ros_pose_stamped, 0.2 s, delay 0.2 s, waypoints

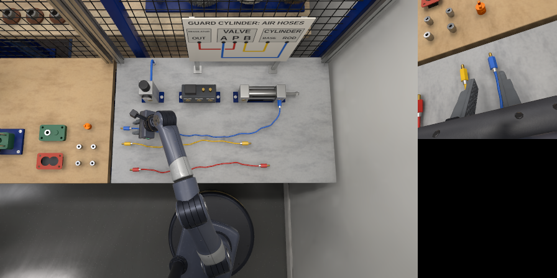R 518 471 80, -17 67 -72, 97 23 -1, 33. Base. Camera 412 117 1125, 13 3 -99, 24 -97 0
pose: {position: {x: 0.5184, y: 0.4710, z: 0.0802}, orientation: {x: -0.578, y: -0.725, z: -0.227, w: 0.298}}
gripper: {position: 0.0331}
base: {forward: 0.0000, left: 0.0000, turn_left: 0.000}

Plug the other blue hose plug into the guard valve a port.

pose: {position: {x: 0.5166, y: 0.4793, z: 0.0632}, orientation: {x: -0.577, y: -0.724, z: -0.229, w: 0.299}}
gripper: {position: 0.0324}
base: {forward: -0.0004, left: -0.0001, turn_left: -0.001}
